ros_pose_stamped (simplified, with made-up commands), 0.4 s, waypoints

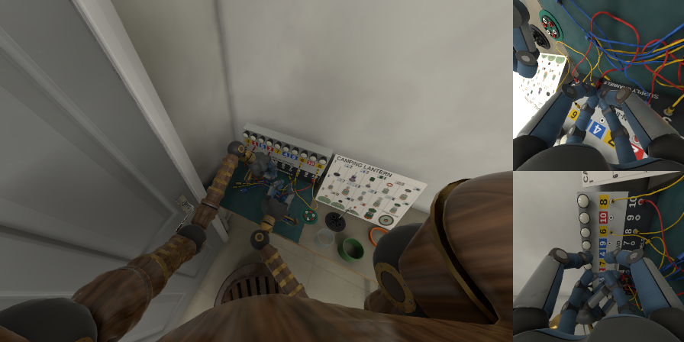R 504 -230 207, 80 -60 0, 43 56 -70, 36, tips 0 -28 179, 28 0 179, 0 27 179, -28 0 179. L 634 -209 150, -7 -67 -74, -1 74 -67, 0, tips 0 8 179, 16 -2 179, 3 -6 177, -9 -1 179. Base. Head -10 54. Camera 106 -14 946, 57 -11 -81, -18 -98 0
right_pose: {position: {x: 0.5038, y: -0.2305, z: 0.2066}, orientation: {x: -0.047, y: 0.704, z: -0.464, w: 0.535}}
right_gripper: {position: 0.0356}
right_thumb: {thumb_x: 0.0000, thumb_y: -0.0277, thumb_z: 0.1790}
right_index: {index_x: 0.0277, index_y: 0.0001, index_z: 0.1792}
right_middle: {middle_x: 0.0000, middle_y: 0.0275, middle_z: 0.1790}
right_ring: {ring_x: -0.0278, ring_y: -0.0003, ring_z: 0.1789}
left_pose: {position: {x: 0.6342, y: -0.2091, z: 0.1503}, orientation: {x: -0.009, y: -0.933, z: 0.359, w: 0.034}}
left_gripper: {position: 0.0000}
left_thumb: {thumb_x: 0.0000, thumb_y: 0.0084, thumb_z: 0.1790}
left_index: {index_x: 0.0163, index_y: -0.0018, index_z: 0.1791}
left_middle: {middle_x: 0.0031, middle_y: -0.0057, middle_z: 0.1774}
left_ring: {ring_x: -0.0094, ring_y: -0.0013, ring_z: 0.1793}
base: {forward: 0.0000, left: 0.0000, turn_left: 0.000}
head: {pan: -0.183, tilt: 0.948}

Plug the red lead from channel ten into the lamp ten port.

right_pose: {position: {x: 0.5451, y: -0.1720, z: 0.1966}, orientation: {x: -0.049, y: 0.707, z: -0.461, w: 0.534}}
right_gripper: {position: 0.0353}
right_thumb: {thumb_x: 0.0000, thumb_y: -0.0270, thumb_z: 0.1792}
right_index: {index_x: 0.0278, index_y: 0.0001, index_z: 0.1791}
right_middle: {middle_x: 0.0000, middle_y: 0.0276, middle_z: 0.1790}
right_ring: {ring_x: -0.0279, ring_y: -0.0003, ring_z: 0.1788}
left_pose: {position: {x: 0.6385, y: -0.2079, z: 0.1763}, orientation: {x: 0.091, y: -0.912, z: 0.385, w: 0.113}}
left_thumb: {thumb_x: 0.0000, thumb_y: -0.0211, thumb_z: 0.1566}
left_index: {index_x: -0.0246, index_y: 0.0003, index_z: 0.1467}
left_middle: {middle_x: 0.0001, middle_y: 0.0318, middle_z: 0.1449}
left_ring: {ring_x: 0.0321, ring_y: -0.0003, ring_z: 0.1438}
base: {forward: 0.0001, left: -0.0001, turn_left: 0.000}
head: {pan: -0.182, tilt: 0.947}
